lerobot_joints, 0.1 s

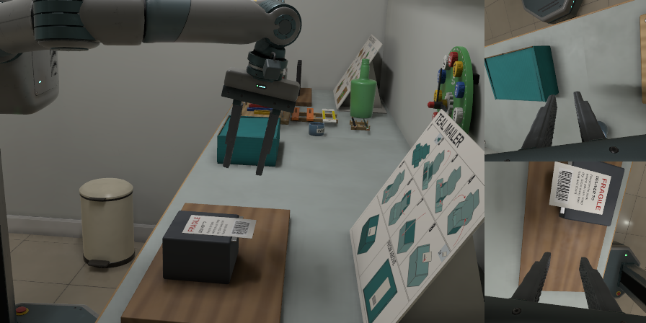R joints 105 52 -107 73 -75 97 -65, 639 -467 1005, -19 3 -98, -98 8 19, 50. L joints 92 48 -84 54 -65 96 3, 708 414 1022, -5 -46 -88, 10 88 -47, 30. Torso joints 684. Base. Camera 641 -1500 1332, 0 95 -30, 100 1 3
{"right_j1.pos": 105.4, "right_j2.pos": 51.5, "right_j3.pos": -107.3, "right_j4.pos": 72.7, "right_j5.pos": -74.5, "right_j6.pos": 97.4, "right_j7.pos": -65.4, "right_grip.pos": 39, "left_j1.pos": 92.1, "left_j2.pos": 48.0, "left_j3.pos": -83.9, "left_j4.pos": 54.1, "left_j5.pos": -65.3, "left_j6.pos": 96.4, "left_j7.pos": 2.7, "left_grip.pos": 23, "t1.pos": 684.1, "forward.pos": 0.0, "left.pos": 0.0, "turn_left.pos": 0.0}

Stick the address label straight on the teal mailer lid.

{"right_j1.pos": 103.8, "right_j2.pos": 51.7, "right_j3.pos": -107.6, "right_j4.pos": 59.5, "right_j5.pos": -76.7, "right_j6.pos": 100.2, "right_j7.pos": -78.1, "right_grip.pos": 39, "left_j1.pos": 92.1, "left_j2.pos": 48.0, "left_j3.pos": -83.9, "left_j4.pos": 54.0, "left_j5.pos": -65.3, "left_j6.pos": 96.4, "left_j7.pos": 2.7, "left_grip.pos": 23, "t1.pos": 684.1, "forward.pos": -0.1, "left.pos": 0.0, "turn_left.pos": 0.0}
